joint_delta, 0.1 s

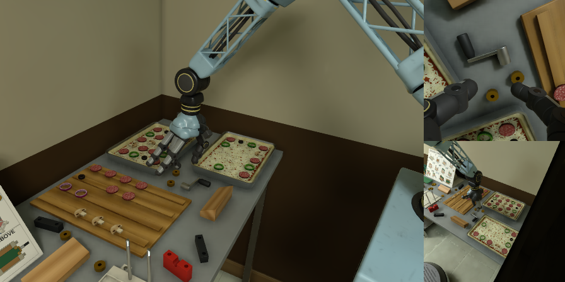R joints 24 50 21 98 -25 36 -66, 751 -102 975, 1 3 -100, 25 97 3, 44, tips 0 -35 176, 30 122 159, 0 33 178, -30 122 160. Torso joints 667. Camera 175 573 1515, 51 -72 -46, -79 -61 8

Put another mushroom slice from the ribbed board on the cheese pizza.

R457507507481496514511499t500501500i500504496m500500500r500504496
